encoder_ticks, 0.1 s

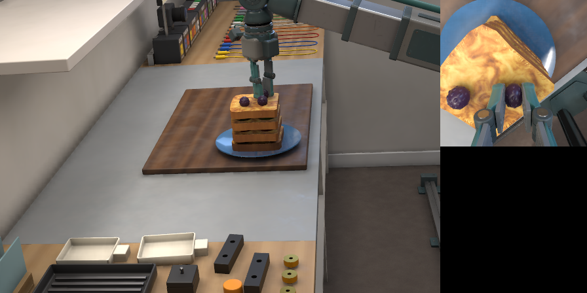R joints 7 108 86 86 0 -108 36, 648 -75 991, 0 0 -100, -68 -73 0, 17. Torso joints 535. Base. Camera 446 1508 1538, 18 -90 -39, -98 -15 -10
2130,3274,86,86,2047,823,2456,17,535,0,0,2048

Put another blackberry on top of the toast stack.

2129,3274,86,86,2047,823,2456,40,535,0,0,2048
